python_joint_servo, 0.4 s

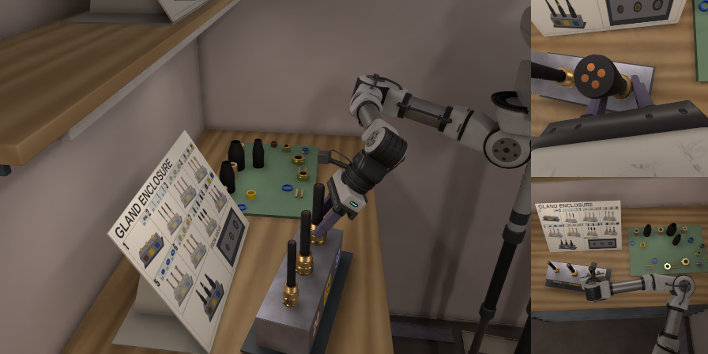R joints 20 99 -82 123 -113 89 87, 660 303 123, 55 16 -82, 27 -96 0, 41. Torso joints 627. Base. Camera 563 1127 708, 22 -84 -49, -97 -24 -1
arm.servo_j([0.356, 1.735, -1.437, 2.138, -1.970, 1.559, 1.515])
arm.gripper.move(0.041)
torso.move(0.627)
base.move(0.000, 0.000, 0.000)

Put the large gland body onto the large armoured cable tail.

arm.servo_j([0.251, 1.767, -1.476, 2.068, -1.948, 1.708, 1.788])
arm.gripper.move(0.032)
